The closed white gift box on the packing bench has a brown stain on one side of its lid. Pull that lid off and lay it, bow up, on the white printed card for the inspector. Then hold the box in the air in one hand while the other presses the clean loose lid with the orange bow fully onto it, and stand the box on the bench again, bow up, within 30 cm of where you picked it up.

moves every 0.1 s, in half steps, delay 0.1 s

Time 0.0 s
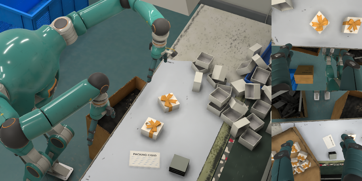C546 R477784476501600500544500590126t500425646i512574647m488574647e417740433 L533799569500600500455500411126t500575645i512426647m488426647e498752635

hold
E495491
E483473
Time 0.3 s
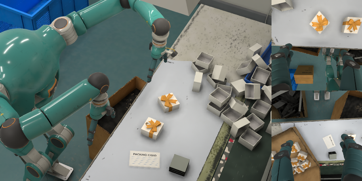C546 R477784476501600500544500590126t500425646i512574647m488574647e417740433 L533799569500600500455500411126t500575645i512426647m488426647e498752635

E472455
E471452
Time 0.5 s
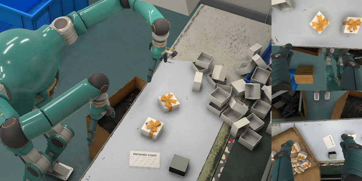C546 R477784476501600500544500590126t500425646i512574647m488574647e417740433 L533799569500600500455500411126t500575645i512426647m488426647e498752635

E480466
hold
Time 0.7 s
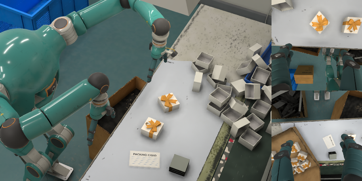C546 R477784476501600500544500590126t500425646i512574647m488574647e417740433 L533799569500600500455500411126t500575645i512426647m488426647e498752635

hold
hold
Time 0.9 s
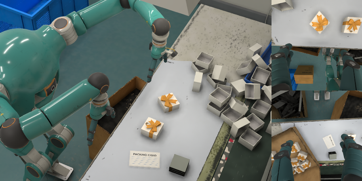C546 R477784476501600500544500590126t500425646i512574647m488574647e417740433 L533799569500600500455500411126t500575645i512426647m488426647e498752635

hold
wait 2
R497506503511502491500t500506500i500494500m500494500 L498506475499500498500t500494500i500506500m500506500
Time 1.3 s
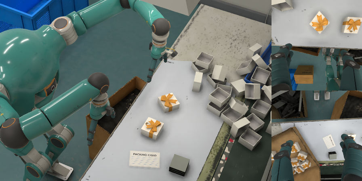C546 R477784476501600500544500590126t500425646i512574647m488574647e417740433 L533799569500600500455500411126t500575645i512426647m488426647e498752635

R492510508524504479500t500512500i500488500m500488500 L498512447498500496500t500490501i500508501m500508501
R490512506529504475500t500511500i500489500m500489500 L495520420497500493500t500491503i500507502m500507502
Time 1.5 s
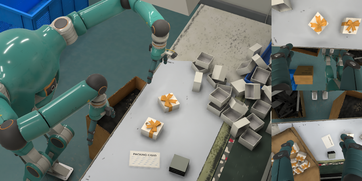C546 R477785477508599508545489588119t500431646i512567647m488567647e412742429 L532800564501600499455500411121t500570646i512431647m488431647e500752632

R488512507529504475500t500509499i500490499m500490499 L496528406496500491500t500500499i500501499m500501499
R489514511529504475500t500507500i500489500m500489500 L496536400495500489500t500499499i500503499m500503499
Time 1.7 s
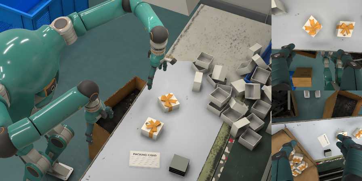C546 R476786478517597518545476586106t500438646i512561647m488561647e405745425 L532803554505600498455500411116t500566647i512433648m488433648e503754625

R490514508529502475500t500506500i500489500m500489500 L496542400494500490500t500500498i500502499m500502499
R490514508529502475500t500506500i500488500m500488500 L496546400494500490500t500497499i500504499m500504499e519514431
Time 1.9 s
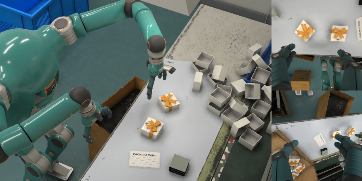C546 R475788479526592528543463582095t500442646i512554647m488554647e399748421 L531807543509600496455500411114t500566646i512435647m488435647e505756618

R490512508529504477500t500507500i500489500m500489500 L495552405494500490500t500497500i500501500m500501500e516512429
R491512510529504477500t500507500i500489500m500489500 L496558411493500488500t500485503i500512502m500512502e514522434
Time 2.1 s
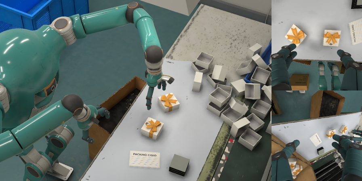C546 R474789480534586537540451577084t500445646i512547647m488547647e392751419 L531812533512599494455500411110t500565646i512437647m488437647e507757610

R491514510529504475500t500508500i500490500m500490500 L496564422495500489500t500499500i500501500m500501500
R489516511529504475500t500508500i500495500m500495500 L497560445496500491500t500493501i500508501m500508501
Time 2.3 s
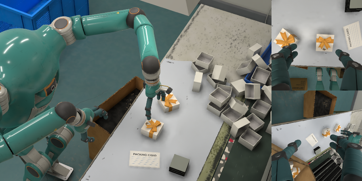C546 R473790482542578545536439571074t500450646i512541647m488541647e384753417 L531819524516598492455500411098t500557647i512442648m488442648e508760603

R490512508527502476500t500509500i500496500m500496500 L498550468t500506498i500496499m500496499
R493508505516502487500t500509500 L499530487i500496499m500496499
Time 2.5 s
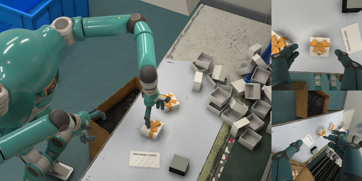C546 R472791483550569552531429564067t500455646i512539647m488539647e378755416 L530825520518598492455501411098t500558647i512443648m488443648e509763600

R499502503507500495500t500500499i500497500m500497500
Rt500512498i500488498m500488498
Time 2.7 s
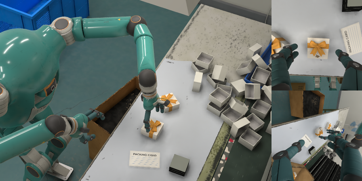C546 R472792483551567554530427562061t500459646i512537647m488537647e376756416 L530826520518598491455500411107t500563646i512439647m488439647e509764599

R500500500t500502500i500498500m500498500 L501500502
R498502501502500499500t500515498i500492498m500492498 L500502500t500493500i500504500m500504500
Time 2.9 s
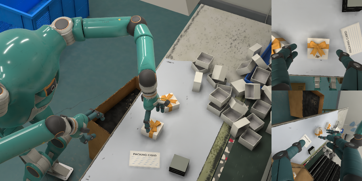C546 R472792483551567554530427562050t500464645i512531646m488531646e376756416 L530826520518598491455500411108t500563645i512438647m488438647e509764599

R495508504511502491500t500498501i500505501m500505501 L498518501t500486500i500512500m500512500
R493512509523502482500 L496534502i500512500m500512500
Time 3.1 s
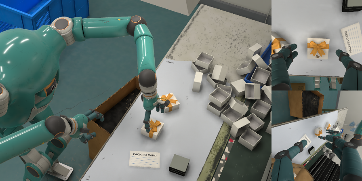C546 R472792484553563556528424559045t500468645i512530646m488530646e374756416 L530828520518598491455500411097t500557645i512443647m488443647e509764599

R489514511527502476500t500494501i500506501m500506501 L496544502i500512500m500512500
R490514513529504475500 L498546501t500497500i500512500m500512500
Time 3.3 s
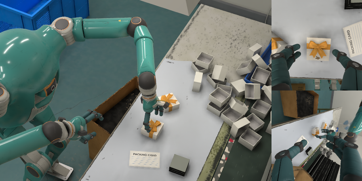C546 R471793485558553562522416551055t500463646i512535647m488535647e370758416 L530832520518598491455500411083t500550645i512450647m488450647e509767599

R492514512529504475500 L501542502t500497500i500512500m500512500
R493514509526504479500 L500534500t500504500i500505500m500505500
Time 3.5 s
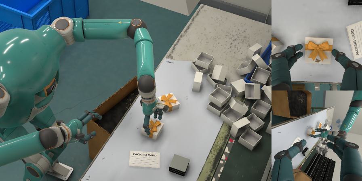C546 R470794486564540566515410541057t500462646i512536647m488536647e366760416 L530837520518598491455500411075t500549645i512458647m488458647e510769599

R495514509519502483500 L500520500t500505500i500501500m500501500
R497510508514500488500e491540495 Lt500498500i500502500m500502500
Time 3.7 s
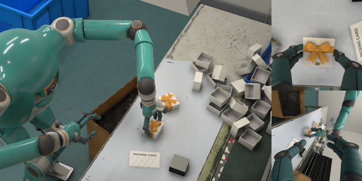C546 R470796487567531568509406534057t500462646i512536647m488536647e364762415 L530839520518598491455500411077t500552646i512459647m488459647e510770599

R497506508512500488500e489552494 Lt500489500i500508499m500508499e500498500
R496506506511502489500 Lt500485500i500511499m500511499
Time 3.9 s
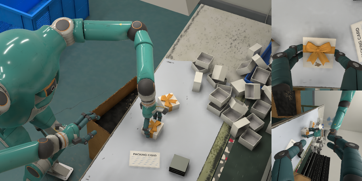C546 R470796488568525569506405529057t500462646i512536647m488536647e364768415 L530840520518598491455500411073t500550645i512460647m488460647e510770599

R497506503511502489500
R497510508516502487500 Lt500487499i500511499m500511499
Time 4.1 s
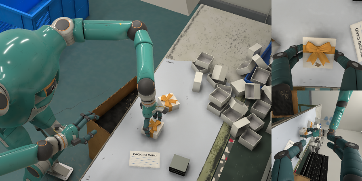C546 R469797488570520569502403526057t500462646i512536647m488536647e362773415 L530840520518598491455500411072t500549646i512461646m488461646e510770599

R493514509523502482500e478630509
R491516510528504478500
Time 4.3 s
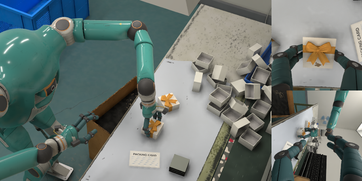C546 R469798489571510570496402518057t500462646i512536647m488536647e360786415 L530840520518598491455500411072t500549645i512461646m488461646e510770599

R491516510529504475500
R495512509520504481500
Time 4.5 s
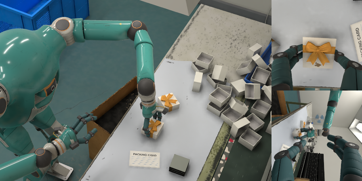C546 R468799490572496569487401507057t500462646i512536647m488536647e357803419 L530840520518598491455500411072t500549645i512461646m488461646e510770599

R499506503510502492500
R500502500 L500500500
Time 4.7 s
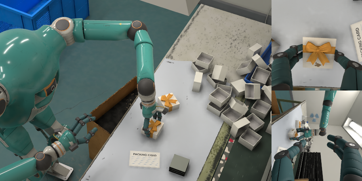C546 R468800490573490568483401504057t500462646i512536647m488536647e356809422 L530840520518598491455500411072t500549645i512461646m488461646e510770599

hold
hold
R498504505508500494500e495548524 L497486499498502501500
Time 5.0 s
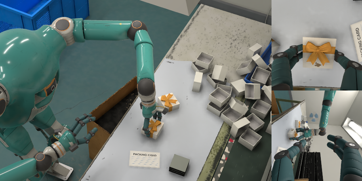C546 R468800490573490568483401503057t500462646i512536647m488536647e356809422 L530840520518598491455500411072t500549645i512461646m488461646e510770599

R496510510519502483500 L495462498496502502500
R492516512526504479500e481640596 L481440497492506506500
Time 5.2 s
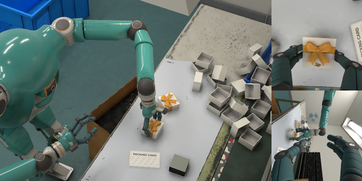C546 R467800491572485567480402499057t500462646i512536647m488536647e354820427 L530838520518598490455499411072t500549645i512461646m488461646e510768600

R492516512529504475500e484638619 L462428492485514515500
R493516514529504475500e490624634 L449426491478518520500
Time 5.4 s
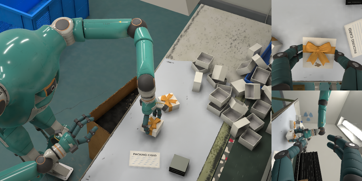C546 R466802492572472564472405490057t500462646i512536647m488536647e352835440 L527831519515598486452495412072t500549645i512461646m488461646e509766603

R495516515529504475500e498606642 L441428488476518521500
R495516515529504477500e506586645 L436434487476518521500
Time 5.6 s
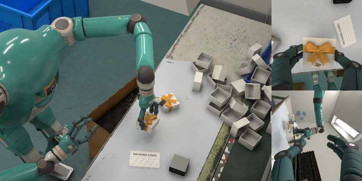C546 R466803494569459559463409480057t500462646i512536647m488536647e352847455 L521823518506597477447483417072t500549645i512461646m488461646e509764607

R495514513529504475500e512566644 L436436485477518523500
R495514513529504475500e517548636 L433438484477518523500
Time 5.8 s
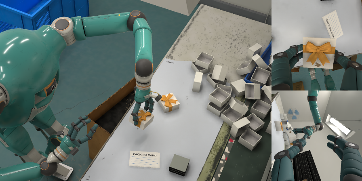C546 R465804495566447553455416471057t500462646i512536647m488536647e353854470 L514816516497595468443472423072t500549645i512461646m488461646e508763610

R495514515529504477500e521534625 L430440483476518521500
R496510510521502483500e518518590 L429444484476518521500
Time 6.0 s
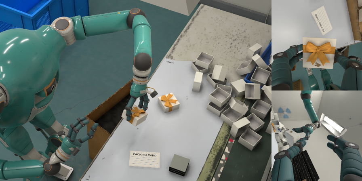C546 R464806496561435546447424464057t500462646i512536647m488536647e356858484 L506809515487591461441461429072t500549645i512461646m488461646e508763613

R498504505 L428446482476518521500
R500500500501500497500 L426450479477518523500
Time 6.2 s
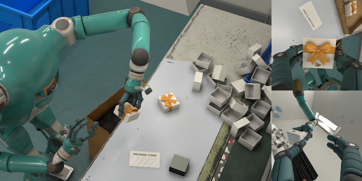C546 R464806497558429541442429459057t500462646i512536647m488536647e357858489 L498803513478586454440451437072t500549645i512461646m488461646e508763614

R500500500 L424456477479518522500
R500500500 L423464476480518519500
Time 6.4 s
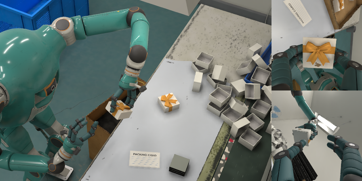C546 R464806497557429541442430459057t500462646i512536647m488536647e357858489 L490797510468580449440441446072t500549645i512461646m488461646e508764614

L424476473481514517500
L435496475488510512500
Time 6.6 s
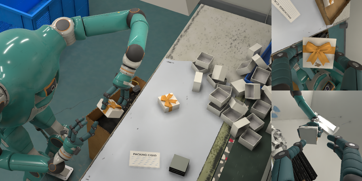C546 R464806497557429541442430459057t500462646i512536647m488536647e357858489 L481794508460574446441434454072t500549645i512461646m488461646e508766613

L457514479e503504481
L479518487e502500488
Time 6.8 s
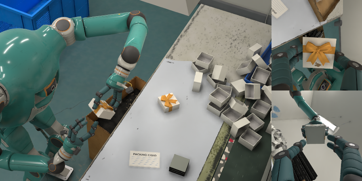C546 R464806497557429541442430459057t500462646i512536647m488536647e357858489 L475794505456570444442430458072t500549645i512461646m488461646e509767611

L491510495
hold
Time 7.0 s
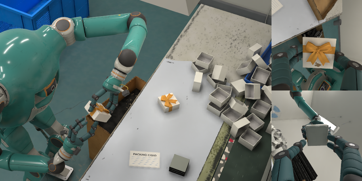C546 R464806497557429541442430459057t500462646i512536647m488536647e357859489 L473795504455570444442430458072t500549645i512461646m488461646e509767610

hold
R501498502
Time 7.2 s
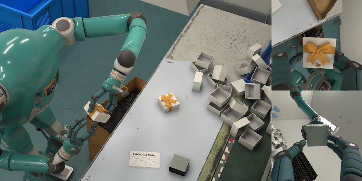C546 R464806497557429541442430459057t500462646i512536647m488536647e357859489 L473796504455570444442430458072t500549645i512461646m488461646e509767610

R506492504
R510484509503500501500
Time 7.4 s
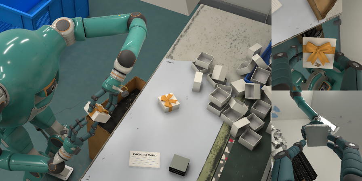C546 R464806497557429541442430459057t500462646i512536647m488536647e358859489 L473796504455570444442430458072t500549645i512461646m488461646e509767610

R511482511
R510484509
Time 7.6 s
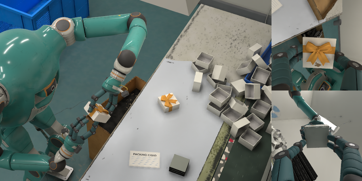C546 R465804499558429540442430458057t500462646i512536647m488536647e359859489 L473796504455570444442430458072t500549645i512461646m488461646e509767610

R509488507
R509492505
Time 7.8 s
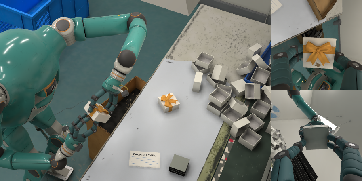C546 R466802499558429540442430458057t500462646i512536647m488536647e360859489 L473796504455570444442430458072t500549645i512461646m488461646e509767610

R506492504
R506492504
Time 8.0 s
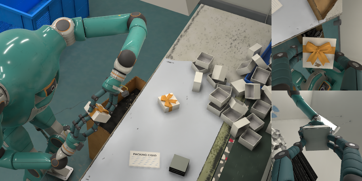C546 R467802500558429540442430458057t500462646i512536647m488536647e361859489 L473795504456570444442430458071t500549645i512461646m488461646e509767610

hold
L497502499500500500500
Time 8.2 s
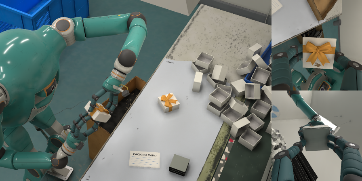C546 R467801500558429540442430458057t500462646i512537647m488537647e361859489 L473795504456570444442430458071t500549645i512461646m488461646e509767610

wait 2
Rt500505500i500495500m500495500
hold
Rt500505500
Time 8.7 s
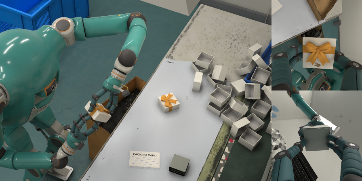C546 R467801500558429540442430458053t500465646i512535647m488535647e361859489 L473795504456570444442430458071t500549645i512461646m488461646e509767610

Rt500505500i500500501m500499500
Rt500504499i500497499m500496499
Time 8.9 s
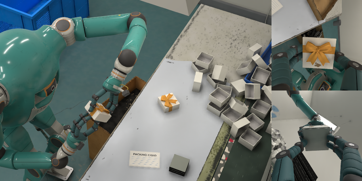C546 R467801500558429540442430458051t500467646i512535647m488535647e361859489 L474795504456570444442430458071t500549645i512461646m488461646e509767610

Rt500509498i500493499m500493499
Rt500512497i500489498m500489498
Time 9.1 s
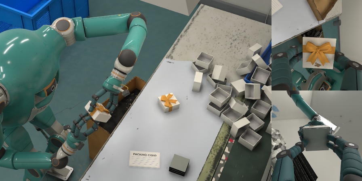C546 R467801500558429540442430458050t500467645i512535646m488535646e361859489 L473795504456570444442430458071t500549645i512461646m488461646e509767610

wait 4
L501498502
L504494505
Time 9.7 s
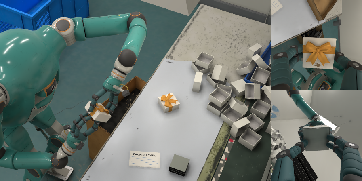C546 R467801500558429540442430458050t500468645i512535646m488535646e361859489 L473795504456570444442430458071t500549645i512461646m488461646e509767611

L507490506
L512484508
